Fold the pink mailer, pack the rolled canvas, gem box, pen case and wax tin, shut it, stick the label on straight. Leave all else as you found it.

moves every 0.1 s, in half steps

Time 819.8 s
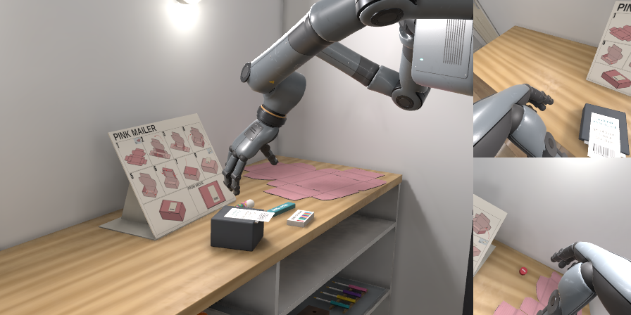C513 R534554735500600500430500571096t517487622i529606623m506607625r482607621e624545683 L512582591518584551583459538096t517513622i529394623m506393625r482393621e559487507

L542470585573442454500e512546468
L526454580577434447500e514548470
L508444568580426441500e518556467
L483432552583420436500e522560465
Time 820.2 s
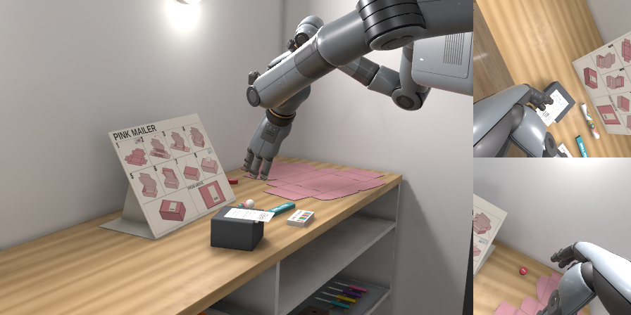C513 R534553735500600500430500571096t517487622i529606623m506607625r482607621e625545683 L518571610505536593538413531096t517513622i529394623m506393625r482393621e562497501

L460426529586414430500e529566463
L436420505589406425500e533566465
L412414478596400420500e536568470
L393408448604394417500
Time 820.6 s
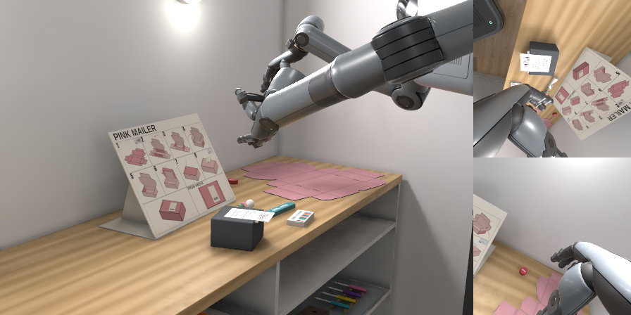C513 R534553735500600500430500571096t517487622i529606623m506607625r482607621e624545683 L502552612444487582480406471096t517513622i529394623m506393625r482393621e568510494

L382412410610390418500
L388426376610392422500
L407452351607396426500
L430476333604400429500e553568489
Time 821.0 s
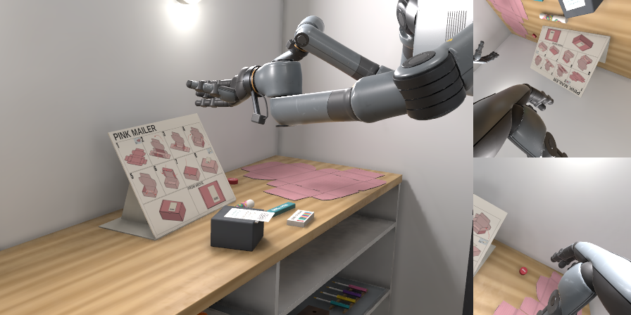C513 R534554735500600500430500571096t517487622i529606623m506607625r482607621e625545683 L477537584400501505495474404096t517513622i529394623m506393625r482393621e577523489

L457496324597404434500e554566491
L483508322590410441500
L506512328583414448500
L525514340576420453500e547540496
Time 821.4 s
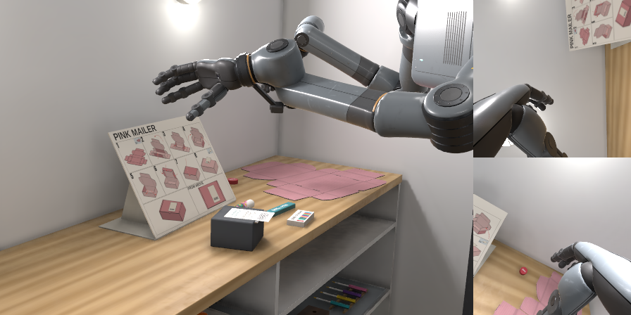C513 R534554735500600500430500571096t517487622i529606623m506607625r482607621e624545683 L473540545427558463559526424096t517513622i529394623m506393625r482393621e588535486

L543516353567426457500e545536498
L554520369560434460500e543530496
L563522387553440463500
L566522404546446468500
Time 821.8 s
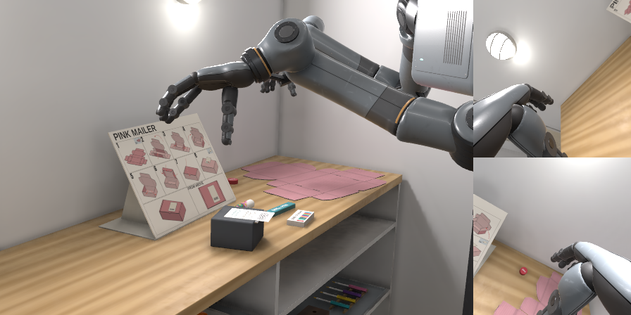C513 R534553735500600500430500571096t517487622i529606623m506607625r482607621e624545683 L485546517468591473594526476096t517513622i529394623m506393625r482393621e597541485

L565518420540454471500
L561514434533460473500
L556512447526468478500
L546510459520474481500
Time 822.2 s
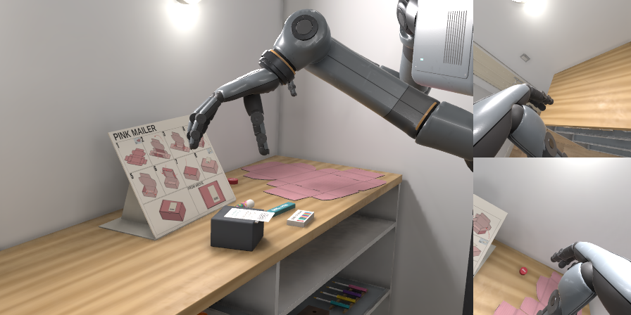C513 R534553735500600500430500571096t517487622i529606623m506607625r482607621e625545683 L499550503492599492599509510096t517513622i529394623m506393625r482393621e604545485

L536506472515480486500
L524504482510488490500
L512500490503494494500
L505498497500498498500
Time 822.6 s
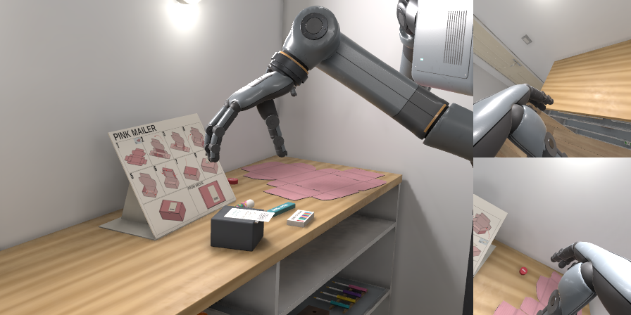C513 R534553735500600500430500571096t517487622i529606623m506607625r482607621e625545683 L505551499500600500598500520096t517513622i529394623m506393625r482393621e606546485

hold
L500500500
hold
R500502500 L500502500
R500508500e500508500 L500508500e500508500
R500518500e500520500 L500520500e500520500
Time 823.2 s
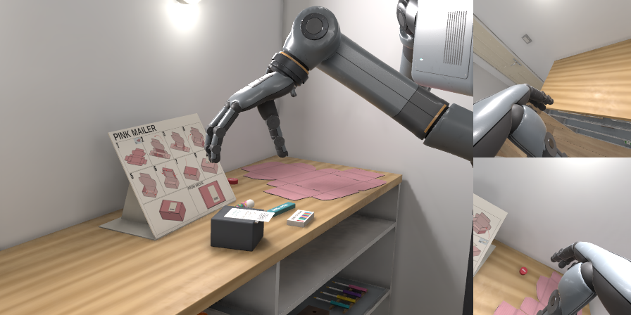C513 R534554735500600500430500571096t517487622i529606623m506607625r482607621e625545683 L506551499500600500598500521096t517513622i529394623m506393625r482393621e607546485

R500530500e500532500 L500530500e500532500
R500540500e500540500 L500540500e500538500
R500550500e503544496 L500548500e504544501
R500550500e503544496 L500550500e504544501
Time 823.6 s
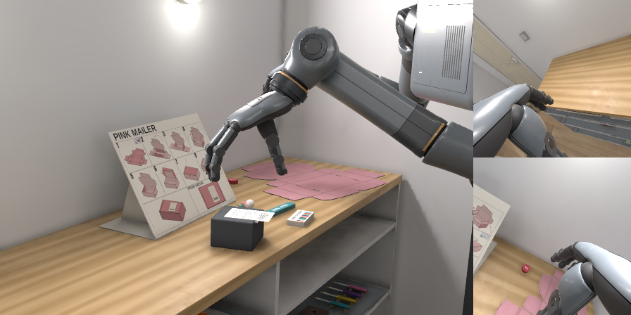C513 R534563735500600500430500571096t517487622i529606623m506607625r482607621e625553682 L505560499500600500598500521096t517513622i529394623m506393625r482393621e607554485

R500544500e502542498 L500546500e502542500
R500540500e500540500 L500540500e500540500
R500540500e500540500 L500540500e500540500
R500538500e500540500 L500538500e500540500
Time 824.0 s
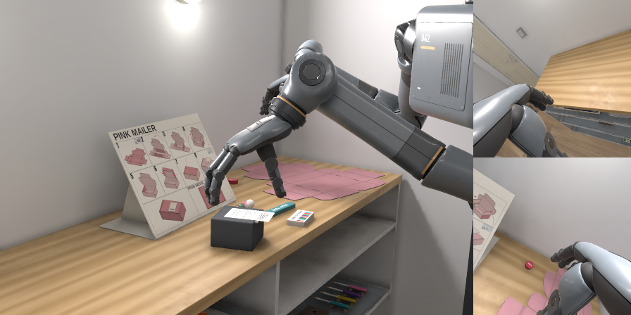C513 R534573735500600500430500571096t517487622i529606623m506607625r482607621e625562682 L505570499500600500598500521096t517513622i529394623m506393625r482393621e607563485

R500538500e500540500 L500540498e500540500
R500536500e500540500 L500538500e500540500
R500538500e500540500 L500538500e500540500
R500540500e500540500 L500540500e500540500
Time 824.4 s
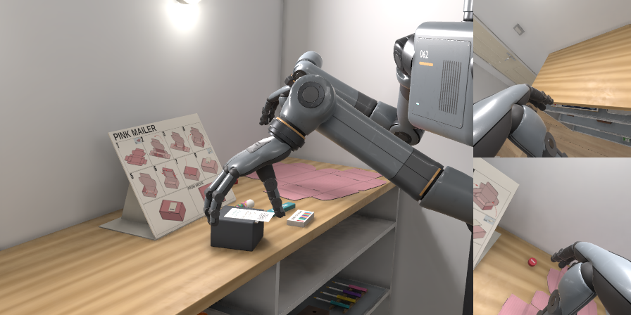C513 R534581735500600500430500571096t517487622i529606623m506607625r482607621e625571682 L505579499500600500598500521096t517513622i529394623m506393625r482393621e607572485

R500542500e502540500 L500540500e500540500
R500540500e502540500 L500540500e500540500
R500538500e500540500 L500538500e500540500
R502538498e500540500 L500538500e500540500
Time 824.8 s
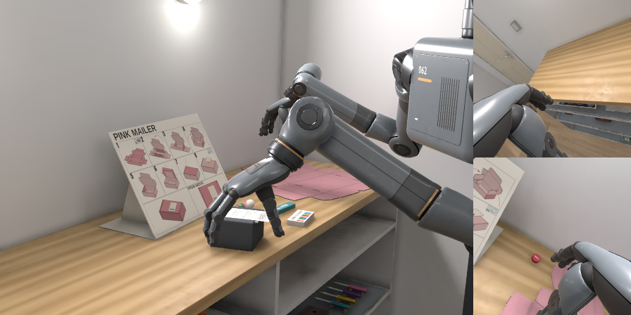C513 R534590735500600500430500571096t517487622i529606623m506607625r482607621e625580682 L505588499500600500598500521096t517513622i529394623m506393625r482393621e607581485

R502538498e500540500 L500538500e500540500
R500538500e500540500 L500538500e500540500
R500536500e498540502 L500536500e500540498
R500530500e497538506 L500528500e496538497
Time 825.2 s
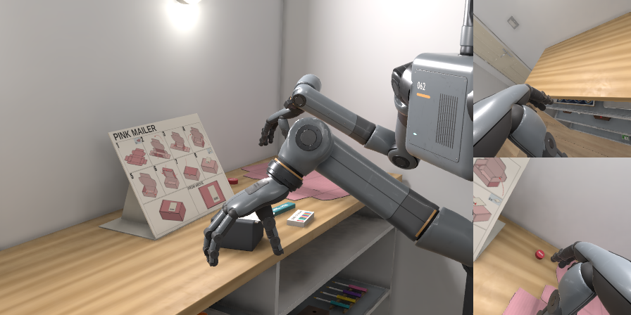C513 R534598735500600500430500571096t517487622i529606623m506607625r482607621e625589682 L505595499500600500598500521096t517513622i529394623m506393625r482393621e607590485

R500518500e497526504 L500518498e496526499
hold
hold
hold
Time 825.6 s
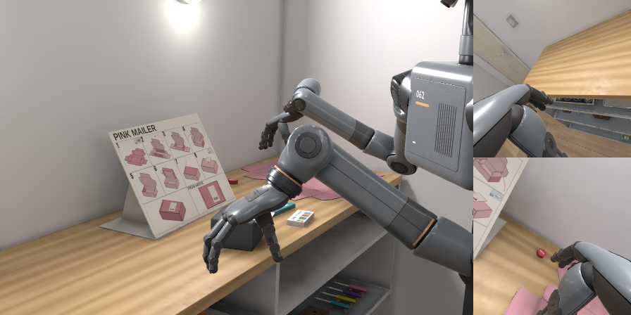C513 R534601735500600500430500571096t517487622i529606623m506607625r482607621e624592683 L505598498500600500598500521096t517513622i529394623m506393625r482393621e606593484

hold
hold
hold
Rr501490501
Rr504458495
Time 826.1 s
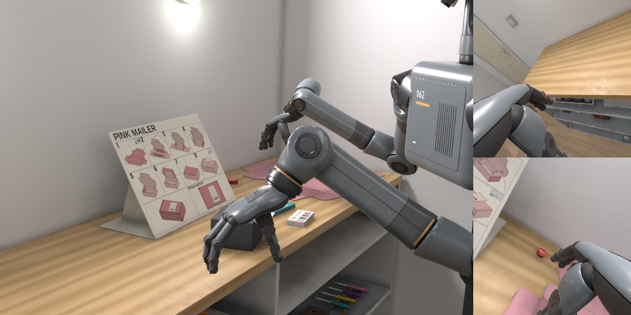C513 R534601735500600500430500571096t517487622i529606623m506607625r483601622e624592683 L505598498500600500598500521096t517513622i529394623m506393625r482393621e606593485

Rr505437468
Rr504447448
Rr501475453
Rr500495475
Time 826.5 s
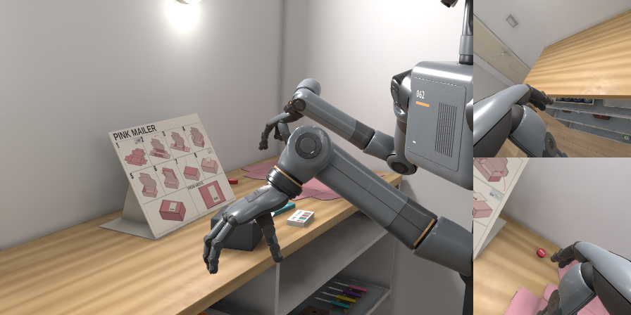C513 R534601735500600500430500571096t517487622i529606623m506607625r487540572e625592683 L505598498500600500598500521096t517513622i529394623m506393625r482393621e606593485

Rr500500492
Rr500500497
R478508518t500506502i499494501m500494500
R445520545500502500500t500511502i499489501m500488500
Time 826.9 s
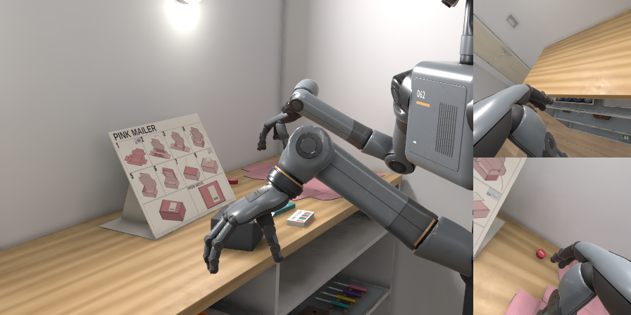C513 R531602738500600500430500571096t517490623i529602624m506604625r487540567e623592683 L506598498500600500598500521096t517513622i529394623m506393625r482393621e606593485

R422528561t500512502i499489501m500488500
R415534566500502500500t500512500i499488500m500488500
R417536566t500510500i499488500m500488500
R422540563502502502500t500509500i499490500m500489500 L502500500
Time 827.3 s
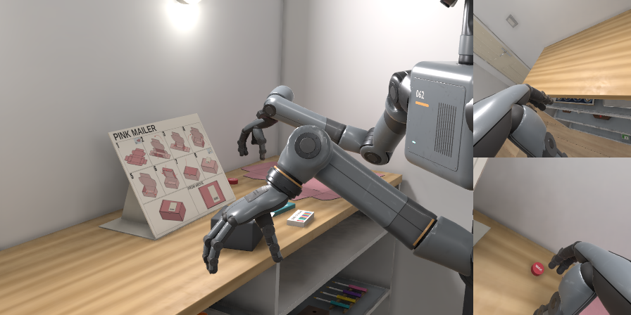C513 R513610752501600499431501572066t517504624i527586625m506588625r487540567e606587689 L505598498500600500598500521096t517513622i529394623m506393625r482393621e606593485

R424546561t500505500i500496500m500495500
R426552560t500503500i500498500m500497500
R445540545t500503500
R476520520t500501500m500498500
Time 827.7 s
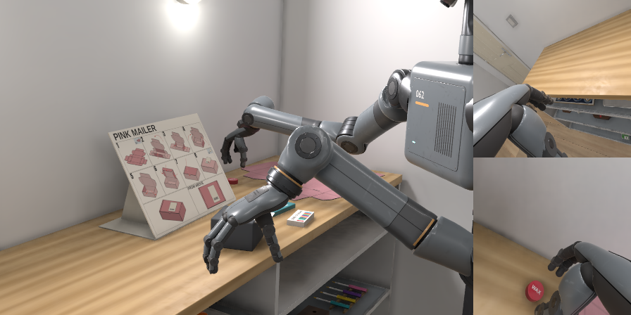C513 R501618762501600499431501573059t517509624i527584625m506584625r487540567e589579691 L505598499500600500598500521096t517513622i529394623m506393625r482393621e607593485

R495504503t500511499i500494499m500494499r500500498
Rt500500499i500499500m500499500r500500499
Rt500509499i500496500m500496499r500500499
Rt500496500i500503500m500503500r500500501
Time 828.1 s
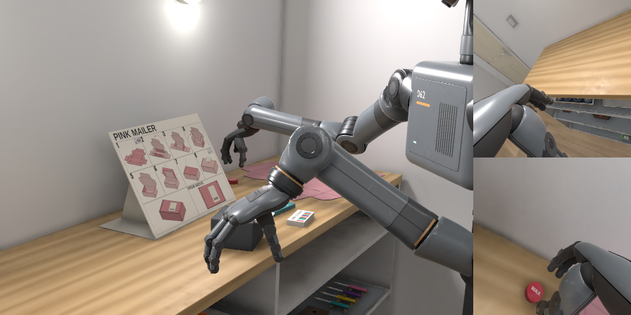C513 R500619763500600500431500573049t517515623i527580625m506580624r487540566e588579690 L506598498500600500598500521096t517513622i529394623m506393625r482393621e606593485

Ri500502500
hold
R500500500
hold
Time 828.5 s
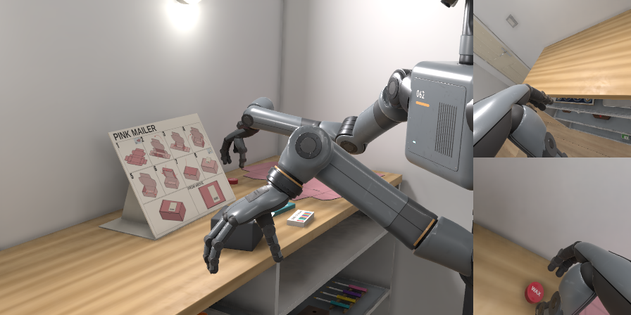C513 R500619763500600500432500573055t517511623i527583625m506583624r487540566e588579690 L506598499500600500598500521096t517513622i529394623m506393625r482393621e606593485

R500500500
hold
R500508502
R494542509
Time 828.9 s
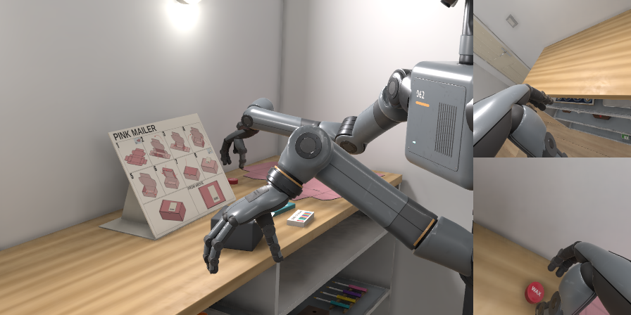C513 R500621763500600500432500573055t517511623i527583625m506583624r487540566e588579690 L506598499500600500598500521096t517513622i529394623m506393625r482393621e606593485

R491572515
R492574513
R495558505
R500530500
